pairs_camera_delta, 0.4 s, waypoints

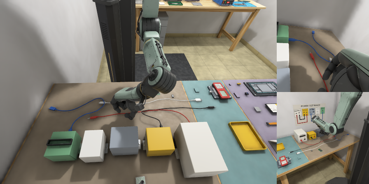R -69 101 571, -14 80 59, -81 -43 39, 11, tips 22 35 129, 24 78 131, 8 52 89, -13 49 80. Base. Camera 564, 3 -65 -76

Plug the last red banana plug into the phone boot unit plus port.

position x=-112 y=-16 z=+17 rotation rx=-1.4 ry=+19.2 rz=+20.5 grip=+1 thumb thumb_x=+0 thumb_y=+0 thumb_z=+0 index index_x=+0 index_y=+0 index_z=+0 middle middle_x=+0 middle_y=+0 middle_z=+0 ring ring_x=+0 ring_y=+0 ring_z=+0 | base forward=+0 left=+0 turn_left=+0.0
